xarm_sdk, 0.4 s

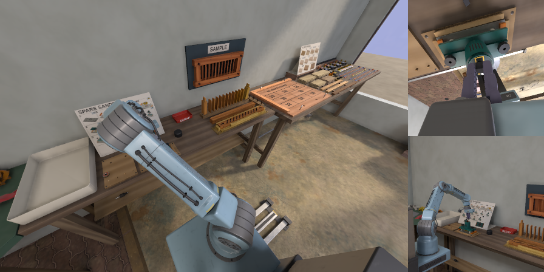R 633 113 138, 0 -16 -99, 2 -99 16, 11. Base. Camera 10 141 682, 61 -38 -70, -53 -85 0
arm.set_servo_cartesian([632.7, 112.6, 138.0, 170.9, 0.0, 1.1])
arm.set_gripper_position(127)
base.move(0.0, 0.0, 0.0)

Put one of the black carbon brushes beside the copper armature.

arm.set_servo_cartesian([631.6, 110.8, 135.4, 171.1, 0.1, 0.3])
arm.set_gripper_position(88)
